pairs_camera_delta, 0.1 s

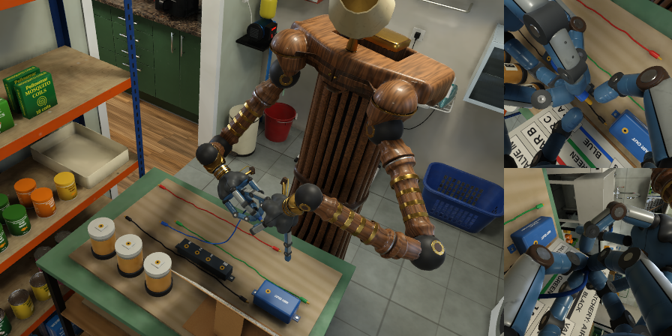R 18 161 1457, 64 75 -20, -22 -8 -97, 7, tips 0 -15 175, 12 0 174, 0 12 173, -15 0 175. L 31 193 1456, -48 38 79, 67 -43 61, 27, tips 0 24 163, 136 -1 165, 0 -23 163, -146 0 158. Base. Camera 1364, 11 -76 -65

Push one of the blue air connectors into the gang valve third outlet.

R: position x=+3 y=+4 z=+1 rotation rx=-0.1 ry=+0.1 rz=-0.8 grip=-7 thumb thumb_x=+0 thumb_y=+18 thumb_z=-12 index index_x=-26 index_y=-1 index_z=-19 middle middle_x=-1 middle_y=-23 middle_z=-16 ring ring_x=+29 ring_y=-2 ring_z=-21 | L: position x=+13 y=-5 z=-10 rotation rx=+0.5 ry=-0.2 rz=+0.9 grip=+1 thumb thumb_x=+0 thumb_y=+1 thumb_z=+0 index index_x=+26 index_y=+1 index_z=-24 middle middle_x=+0 middle_y=+0 middle_z=+0 ring ring_x=+0 ring_y=+0 ring_z=+1 | base forward=+0 left=+0 turn_left=+0.0
